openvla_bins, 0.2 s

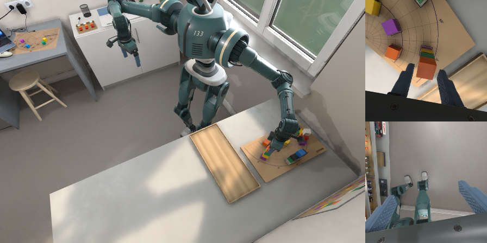R -285 -348 1072, 3 55 83, -71 -57 40, 110. L 458 135 985, 3 55 83, -49 73 -47, 42. Base. Camera 1050, -3 -55 -83

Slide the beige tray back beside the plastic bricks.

128 128 128 128 128 128 255 115 113 112 128 135 138 97 128 128 128
